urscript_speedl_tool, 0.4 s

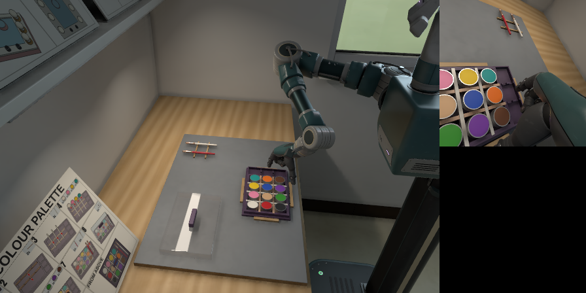R 219 725 883, 0 100 0, -61 0 79, 67, tips 15 -9 124, 15 104 124, 6 43 74, -10 40 66, -22 39 59. Base. Camera 798, 1 57 82, 100 -1 0

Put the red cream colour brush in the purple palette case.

speedl(in_tool([0.031, 0.082, -0.051, 0.00, 0.01, 0.24]), a=5)
rq_move(152)
set_thumb([0.002, 0.037, -0.027])
set_index([0.001, -0.048, -0.028])
set_middle([0.000, 0.000, 0.000])
set_ring([0.000, 0.000, 0.000])
set_little([0.000, 0.000, 0.000])
set_base([0.000, 0.000, 0.000])
